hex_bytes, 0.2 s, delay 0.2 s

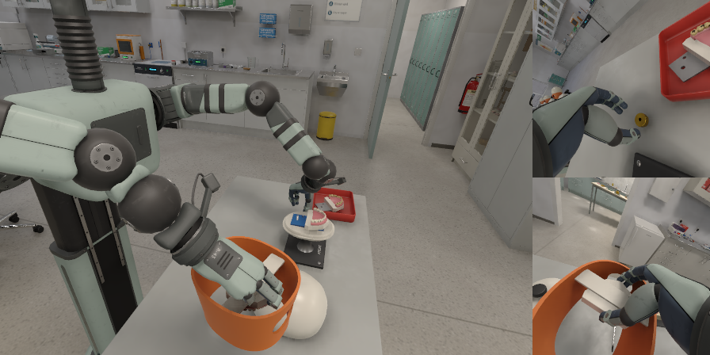R -2 348 300, 24 91 35, 82 0 -57, 54, tips 12 6 105, 20 74 105, 5 71 105, -8 37 47. L 135 528 790, 0 100 -2, 52 -2 -85, 39, tips 13 -14 105, 20 -65 105, 5 -65 105, -8 -34 55. Base. Camera 1448, 2 47 88, 100 -4 0

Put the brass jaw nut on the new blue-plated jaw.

8008008008008008008438008008008008008008008008008008008007FD7F38327FC7FC7D2850800800800800800800800800800800800800800800800
